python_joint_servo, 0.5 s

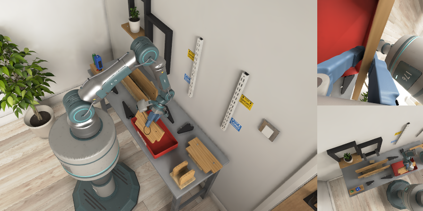R joints 23 56 109 -8 50 -90, 348 -162 133, -57 12 -82, -78 23 58, 15. Torso joints 266. Base. Camera -306 -725 1373, 51 38 -77, 61 -79 2
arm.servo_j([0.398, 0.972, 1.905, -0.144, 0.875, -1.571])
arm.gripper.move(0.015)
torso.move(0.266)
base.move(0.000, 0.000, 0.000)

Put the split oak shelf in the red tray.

arm.servo_j([0.464, 0.978, 1.909, -0.090, 0.858, -1.586])
arm.gripper.move(0.007)
